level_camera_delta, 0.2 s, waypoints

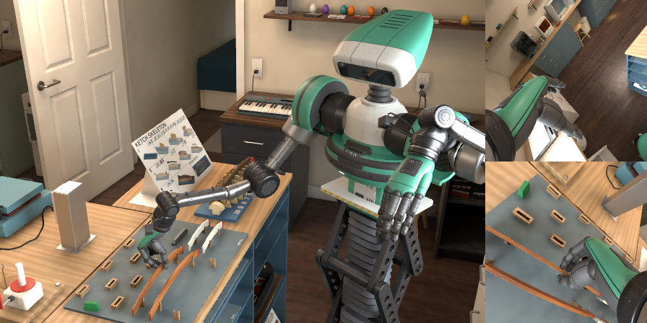R -267 1011 1437, 29 95 -10, -90 31 31, 9, tips 14 22 125, 20 45 120, 4 47 118, -10 40 66, -22 39 59. L 310 588 993, 1 100 0, 65 -1 76, 96, tips 15 12 123, 21 -106 124, 4 -106 125, -12 -107 122, -28 -104 102. Base. Camera 1074, 0 42 91, 100 1 0

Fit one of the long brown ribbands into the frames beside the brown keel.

R500500500500500501492t501508500i500501500m500501501r500500500l501500498 L500500500 B500500500
